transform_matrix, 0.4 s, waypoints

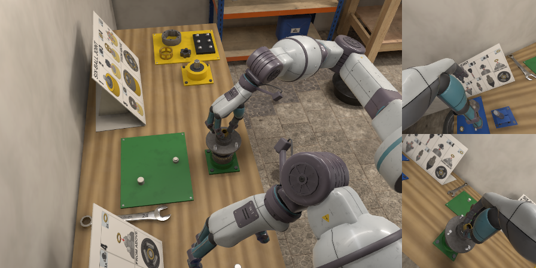R 539 -520 969, 3 1 -100, 100 4 3, 15, tips 21 39 153, 34 73 154, 9 75 155. L 705 -56 1178, 0 0 -100, -100 0 0, 119, tips 21 14 152, 30 -130 154, 6 -130 154. Base. Camera 857 223 1876, -20 -62 -76, -96 30 1
right matrix: -0.043 0.999 0.031 0.539 0.999 0.042 0.007 -0.520 0.005 0.031 -0.999 0.969; gripper: 0.015; thumb: 0.021 0.039 0.153; index: 0.034 0.073 0.154; middle: 0.009 0.075 0.155
left matrix: 0.001 -1.000 -0.001 0.705 -1.000 -0.001 0.000 -0.056 0.000 0.001 -1.000 1.178; gripper: 0.119; thumb: 0.021 0.014 0.152; index: 0.030 -0.130 0.154; middle: 0.006 -0.130 0.154
base: 0.000 0.000 0.000

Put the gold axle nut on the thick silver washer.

right matrix: 0.168 0.985 0.033 0.539 0.986 -0.168 0.001 -0.520 0.007 0.033 -0.999 0.966; gripper: 0.000; thumb: 0.021 0.064 0.145; index: 0.032 0.063 0.151; middle: 0.008 0.061 0.149
left matrix: 0.000 -1.000 -0.001 0.706 -1.000 0.000 0.000 -0.056 0.000 0.001 -1.000 1.178
